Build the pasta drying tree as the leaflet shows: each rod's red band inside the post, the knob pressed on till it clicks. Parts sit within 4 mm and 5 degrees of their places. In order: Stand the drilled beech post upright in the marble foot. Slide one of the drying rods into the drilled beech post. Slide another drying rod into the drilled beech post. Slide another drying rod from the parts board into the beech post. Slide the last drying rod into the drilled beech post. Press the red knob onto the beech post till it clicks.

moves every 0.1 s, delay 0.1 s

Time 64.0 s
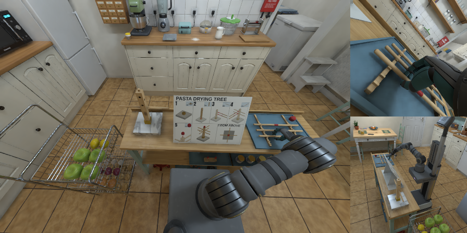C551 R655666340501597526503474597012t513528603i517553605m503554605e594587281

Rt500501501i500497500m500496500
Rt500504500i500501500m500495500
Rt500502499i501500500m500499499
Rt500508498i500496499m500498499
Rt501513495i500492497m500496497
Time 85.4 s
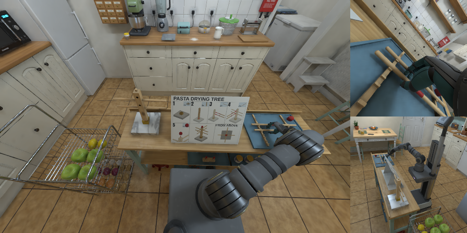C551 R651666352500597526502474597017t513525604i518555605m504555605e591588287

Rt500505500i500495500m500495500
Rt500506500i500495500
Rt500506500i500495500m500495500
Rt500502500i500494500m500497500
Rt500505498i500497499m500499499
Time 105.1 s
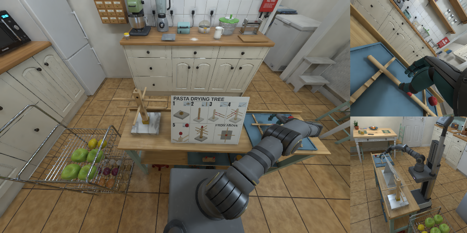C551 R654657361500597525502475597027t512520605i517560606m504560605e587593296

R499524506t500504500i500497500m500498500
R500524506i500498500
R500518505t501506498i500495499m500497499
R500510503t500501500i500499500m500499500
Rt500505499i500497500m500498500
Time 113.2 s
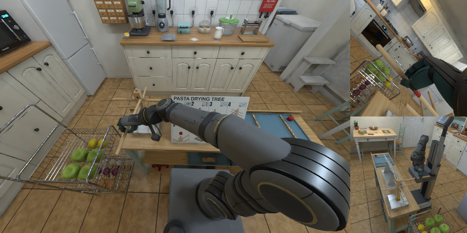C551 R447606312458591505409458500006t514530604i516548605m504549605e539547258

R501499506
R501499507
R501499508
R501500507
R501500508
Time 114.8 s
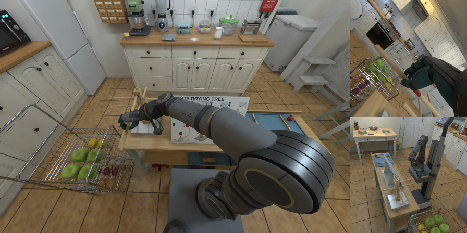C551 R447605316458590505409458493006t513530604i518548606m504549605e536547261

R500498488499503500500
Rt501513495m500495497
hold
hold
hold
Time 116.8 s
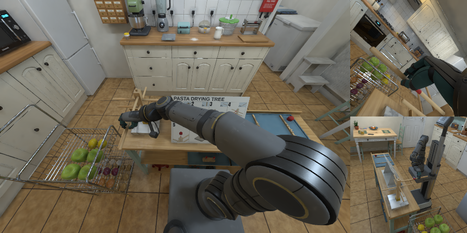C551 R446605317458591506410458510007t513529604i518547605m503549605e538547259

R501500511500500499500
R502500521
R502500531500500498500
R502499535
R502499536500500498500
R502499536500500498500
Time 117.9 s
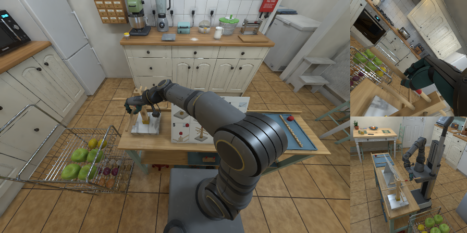C551 R447605340463593505408463509006t513529604i518547605m503549605e527550275

R502499535
R502500534501500498500
R501500531
R501500522t503515495
hold
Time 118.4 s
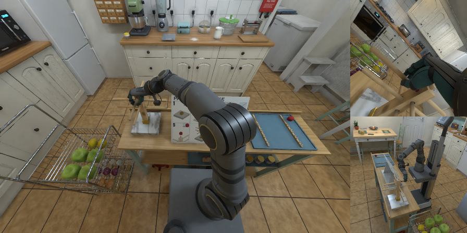C551 R447605353466594505407465509006t513529604i518547605m503549605e523554283

hold
hold
hold
Rt501508498i499495498m500498499
Rt499500500i500499500m500499500
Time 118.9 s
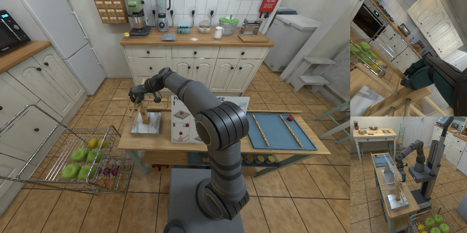C551 R447605356466594506407465509007t513529605i518548605m503549605e522555285

Rt500499500i500501500m500501500
Rt500499500i500502500m500502500
Rt501499500i500502500m500503500
Rt500498500i500503500m500503500
Rt500496500i500505500m500504500
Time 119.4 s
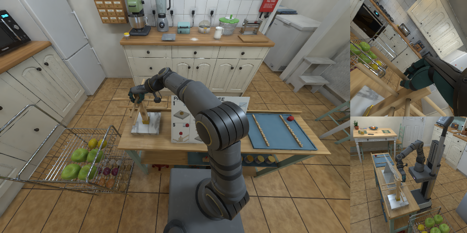C551 R447605356466594506407465509012t513527605i518550606m503552605e522555285

Rm500502500
hold
hold
R504492499t500496500i499504500m500504501
R509479497i499505499m500505500
R520468498498503498500i500504500
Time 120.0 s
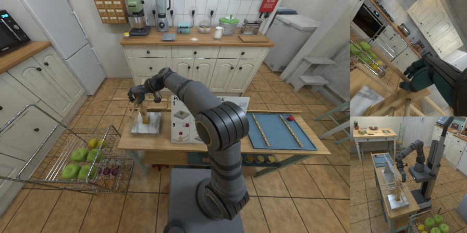C551 R448605355466594506407465509022t513522605i518557606m503557605e522554284

R532464502496509496500t500493500i500507500m500507500
R543467508494514493500t500488499i500512500m500512500
R551472512493519491500t500489500i500510500
R555477515492521490500
R557479516492522489500t500497500
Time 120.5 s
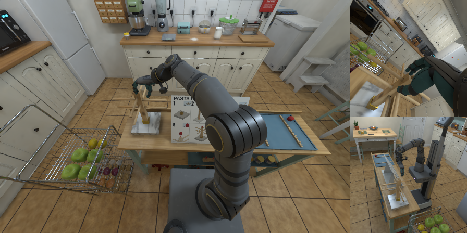C551 R462592357474596505407473525047t512510605i518569605m503570605e528551278

R560480516492522489500
R564482515492522489500
R569485513492522490500
R572489511492520490500
R574492509493519491500
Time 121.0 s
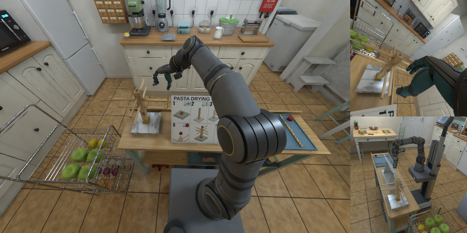C551 R487585363489599499417491555050t512508605i518570605m503571605e532550275

R574495508493519492500
R575497507493520494500
R576498506494522496500
R576500504494523497500
R576501503494523497500
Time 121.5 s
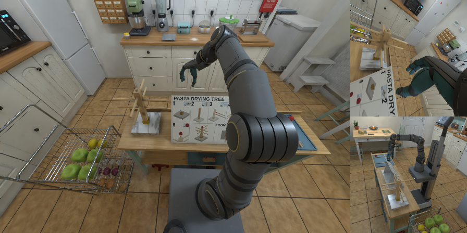C551 R515583366496600492433503574050t512508605i518570605m503571605e535549275

R576502502494522497500
R576503502495521497500
R576505502495521498500e504505515
R576506501495520498500
R576506501495519498500
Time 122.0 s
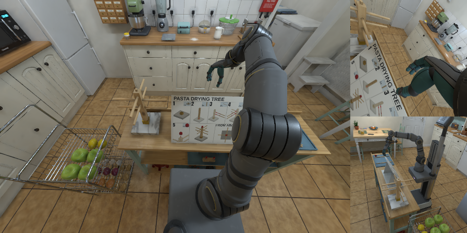C551 R545584367496599486459511590050t512508605i518570605m503571605e538550278

R576507501496519497500
R576509501496519498500
R575512501496519498500
R575516502495520498500
R574520503495520497500
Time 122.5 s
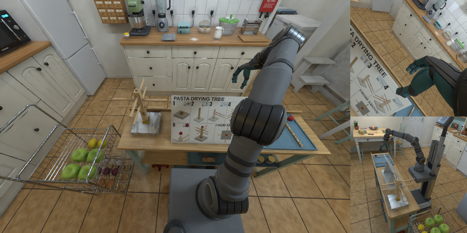C551 R575587367494598481484518597050t512508605i518570605m503571605e542554288

R572525504495521497500
R570530504495522497500
R568535505495522497500
R565539506496522497500
R561544507499520497500
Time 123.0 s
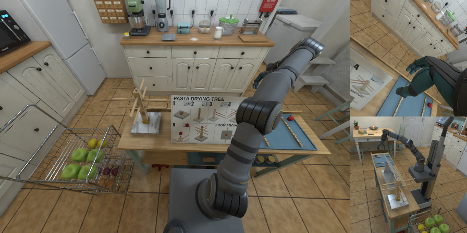C551 R607599368490596476517526595050t512508605i518570605m503571605e558568302

R556549507504516496500
R551554508507513494500e513519510
R546558509509510493500e507516509
R540562510510510493500e504516510
R535565510510509493500
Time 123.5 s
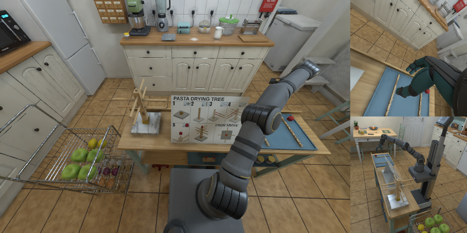C551 R626617372490598482536521591050t512508605i518570605m503571605e564576306

R529567511510509493500
R524568511509509493500
R519564511508508494500
R514555509507507495500
R508540507505505497500
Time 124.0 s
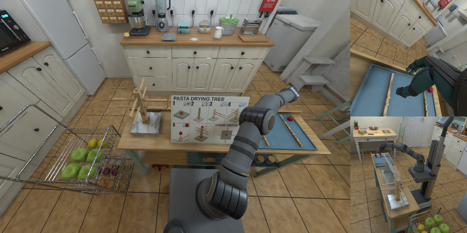C551 R640646376498600496549505587050t512508605i518570605m503571605e568585310

R503523504
R501510502502501499500
hold
hold
hold
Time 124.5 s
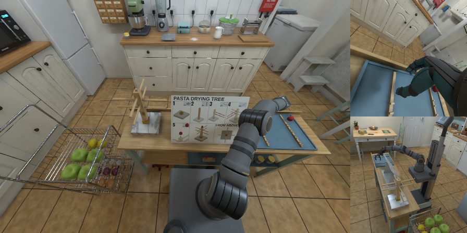C551 R641654378500600500552500585050t512508605i518570605m503571605e568587310

hold
hold
R499499500
hold
hold
R499500500
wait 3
B500499500
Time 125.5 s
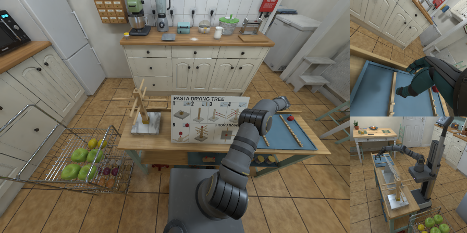C551 R641654378500600500552500585050t512508605i518570605m503571605e568587310

B500493500
B500482500
B500468500
B500455500
B500445500
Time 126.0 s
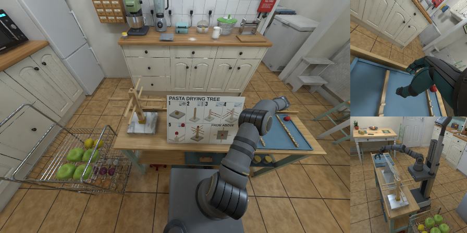C551 R641654378500600500552500585050t512508605i518570605m503571605e566587311

B500438500
B500434500
B500433500
B500435500
B500441500
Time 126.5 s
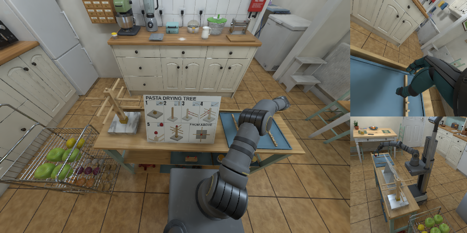C551 R641654378500600500552500585050t512508605i518570605m503571605e564587311

B500449500
B500460500
B500472500
B500486500
hold
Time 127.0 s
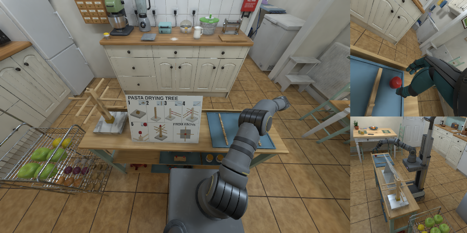C551 R640655378500600500552500585050t512508605i518570605m503571605e566587311

hold
hold
hold
R500508500t500504500i500496500m500496500
R500516501i500498500m500499500
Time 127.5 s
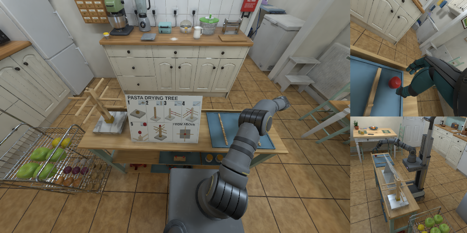C551 R641654378500600500552500585050t512508605i518570605m503571605e568587310

R500524501t500502500m500498500
R501527502t500503500i500498500m500499500
R501527502t501508499i500494499m500497499
R501524501t500502500i500499500m500499500
R500517501t500499500m500499500
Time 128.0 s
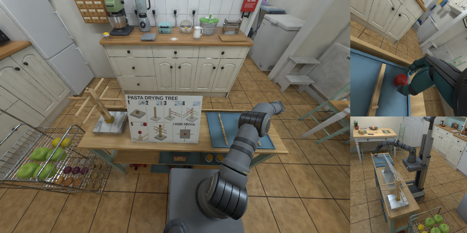C551 R641664379500600500552500585038t513515604i518564605m503567605e570591311

hold
Rt500498500
Rt500502500i500497500m500498500
Rt500505500i500495500m500495500
Ri500495500
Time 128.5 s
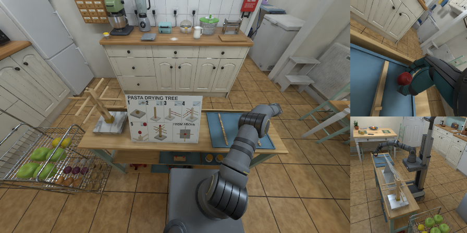C551 R641667379500600500552500585037t513515604i518564605m503565605e571593312

Rt500504500i500495500m500495500
Rt500504500i500495500m500495500
Rt500504500i500495500m500495500
Rt500499500i500499500m500495500
Rt500501500i500498500m500501500
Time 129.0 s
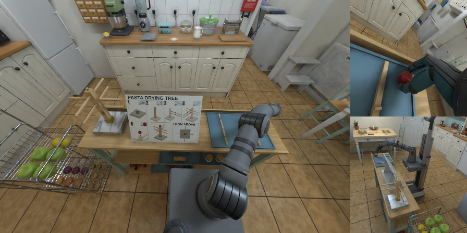C551 R641667379500600500552500585028t513518605i518559606m503558605e571593312

Rt500507499i500495499m500500499
Rt501514497i500492498m500498499
R500497500t501514497i499491498m500496499
R498485500t501514497i499490498m500495499
R495471501500498500500i499490497
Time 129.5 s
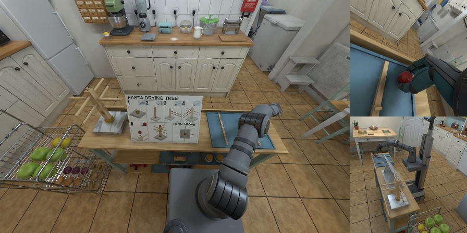C551 R641667379500600500552500585026t513520604i518558606m503558605e571593312

R484460503499493500500i500489497
R473456505498486500500t502514497
R460458508496480501500t502515496
R452462509495476501500t502516496
R447465510495475501500
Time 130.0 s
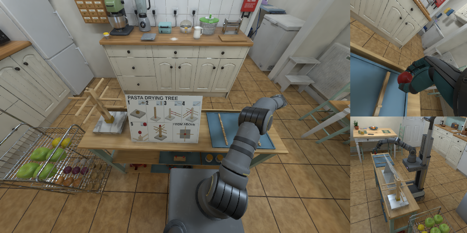C551 R632652380500600498539502592025t512520604i518558605m503557605e566584310

R445466510495474501500t502515496e479478496
R444466510495474501500e479481496
R442466509495474501500e479483496
R439466509495474501500
R437466508496474501500
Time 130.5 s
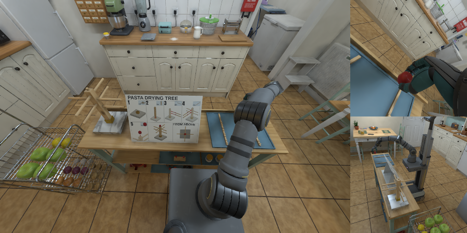C551 R610638384501600491504509600025t513520604i518558606m503557605e558574308

R434466506496474501500
R433467505496475501500
R431467504497476501500
R431468503499477501500
R430469502500477501500
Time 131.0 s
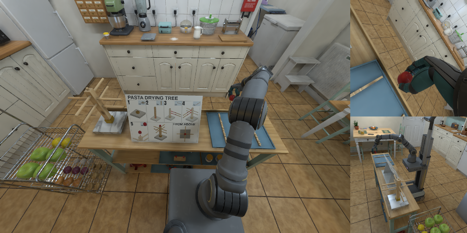C551 R581623386505599488467513593025t513520604i518558606m503557605e548566303

R430470500500478501500
R429471500500479501500
R429472499500479501500
R429473498500480501500
R429473497500480501500e480494494
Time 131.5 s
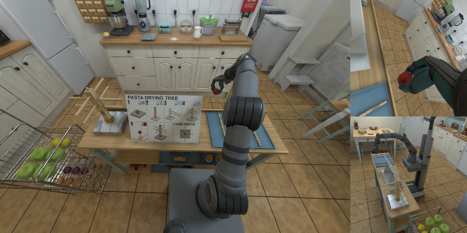C551 R555613386508599490443513581025t513520604i518558606m503557605e542561299

R429474495500480501500
R429474494500480501500
R430475492500480500500
R430476490500480501500
R429477488500481501500
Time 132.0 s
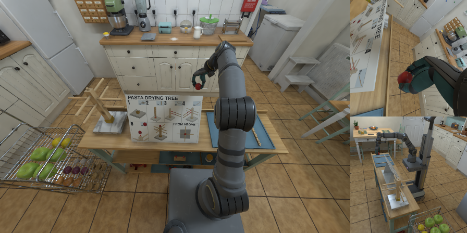C551 R526603384510599492423512562025t513520604i518558606m503557605e534560297

R429478486501482502500
R429479484501485503500
R430480482502487504500
R431481480502489505500
R431481478502490506500
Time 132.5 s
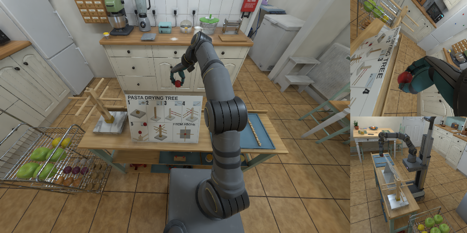C551 R495593377508600496410509542025t513520604i518558606m503557605e527559295

R432483476502491506500
R435484476502491506500
R444487477502492505500
R455489481502493504500
R472493488t503515497i499489497
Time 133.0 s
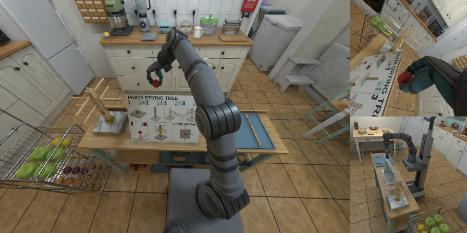C551 R471588369502600499405502532025t513520604i518558606m503557605e523559292

hold
hold
hold
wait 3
R502500500
R503500500
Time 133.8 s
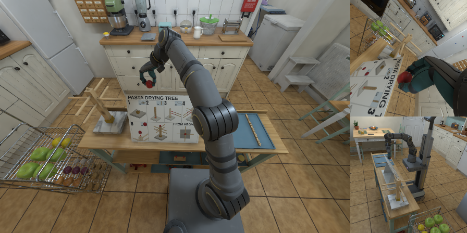C551 R466587367500600500404500529025t514520605i518558605m503557605e521559292

hold
hold
hold
hold
B500502500
B500510500
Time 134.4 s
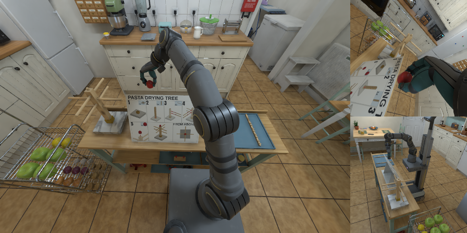C551 R466587367500600500404500529025t514520605i518558605m503557605e521558291

B500522500
Rt501515496m501496499 B500534500
B500544500
B500553500
B500561500
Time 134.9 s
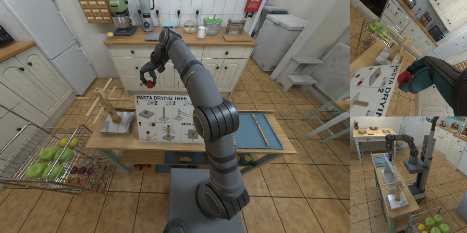C551 R466587367500600500404500529025t513520605i518558605m504557605e520559291

B500566500
B500569500
B500570500
B500570500
B500566500
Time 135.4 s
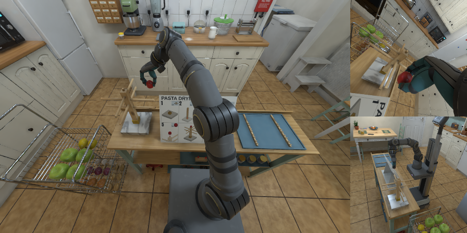C551 R466587367500600500404500529025t513520605i518558605m504557605e521558291

B500561500
B500553500
B500544500
B500533500
B500522500
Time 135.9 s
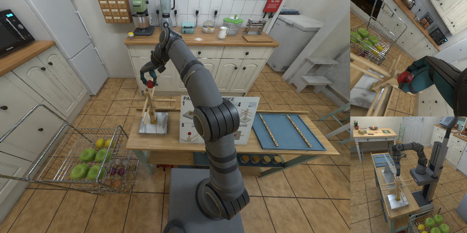C551 R467587367500600500404500529025t513520605i518558605m504557605e522558291

B500511500
hold
hold
hold
hold
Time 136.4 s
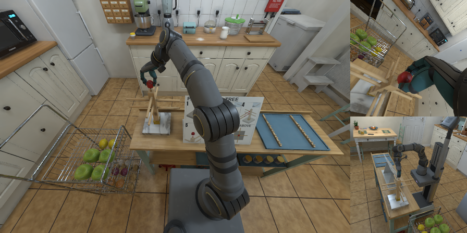C551 R466587367500600500404500529025t513520605i518558605m504557605e521558291

hold
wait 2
R501501500499500499500
R501504501498500498500
R500506501497500497500
R500506501497500497500
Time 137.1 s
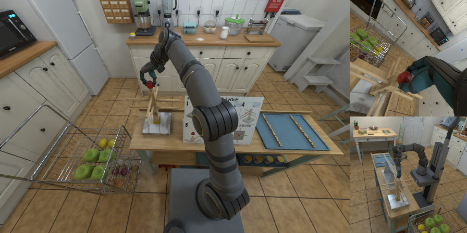C551 R466588367501600499404502529025t513520605i518558605m504557605e521559292

R500506501497500497500
R500506501497500497500
R501506501
R501507501498500499500
R501506501
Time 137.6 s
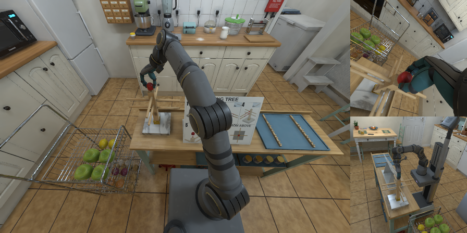C551 R466590367505600495404507529025t513520605i518558605m504557605e519561294

R501506500
R501506500
R501506500
R501506500
R501506500
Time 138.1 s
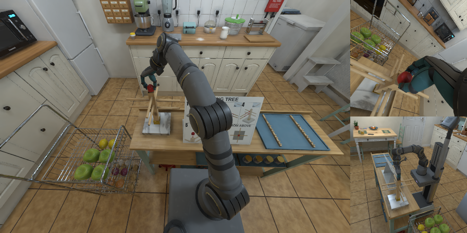C551 R466593367505600495404507529025t513520605i518558605m504557605e519561294

R501506500
R501507500
hold
hold
R501499501
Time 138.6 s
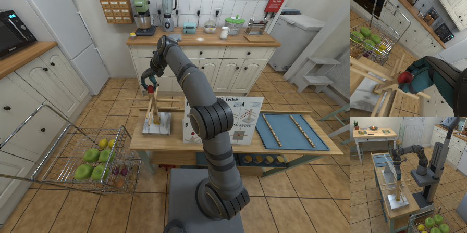C551 R466595367505600495404506529025t513519605i518558605m504557605e519560294

hold
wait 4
Rt500510498i499494499m500498499
Rt500502500i500499500m500499500
Rt500499500i500501500m500501500
Rt500499500i500501500m500502500
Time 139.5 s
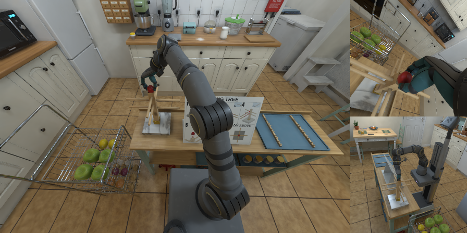C551 R466594367505600495404506529027t513518605i518559606m504557605e519561294

Rt500498500i500502500m500502500
Rt500498500i500502500m500503500
Rt500496500i500504500m500503500
Rt500498500m500503500
Ri500502500
Rm500502500
R501495500t500497500i500503500m500504500
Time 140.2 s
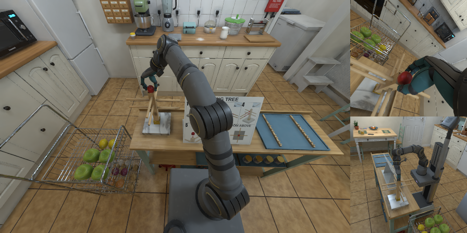C551 R466594367505600494404507529036t513514605i518564606m504563605e519561294

R501483500t500496500i500505500m500506501
R505471497m500505500
R515461489501502501500
R526459479503504502500
R538465469504506503500
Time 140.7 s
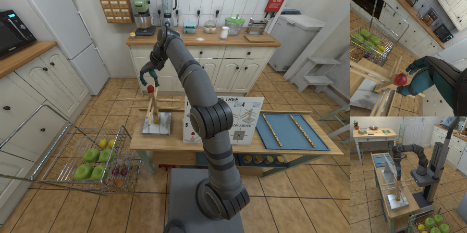C552 R469584364504600496405506531045t513511605i518569606m503569605e521559292

R543476465504507503500
R540485468503506503500
R531491475502505502500
R518495485
R509498493
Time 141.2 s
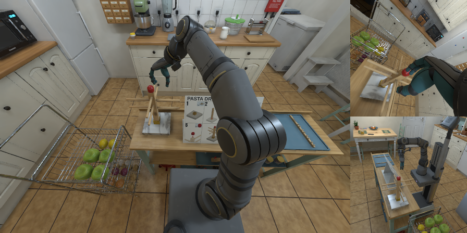C551 R482577354500600500407500538046t513510605i518569606m503569605e530550276

hold
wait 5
R500499501
hold
hold
hold
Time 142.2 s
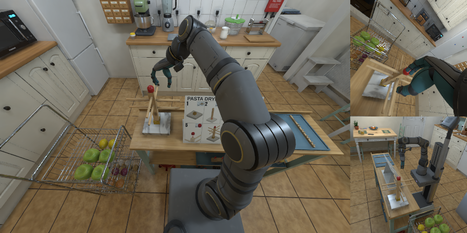C551 R483577353501600500408501538046t513510605i518569606m503569605e532549273

hold
hold
hold
hold
hold
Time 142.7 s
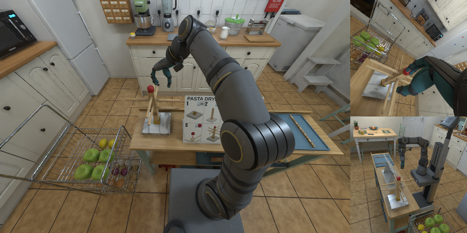C551 R483577353501600500408501538046t513510605i518569606m503569605e532549273

hold
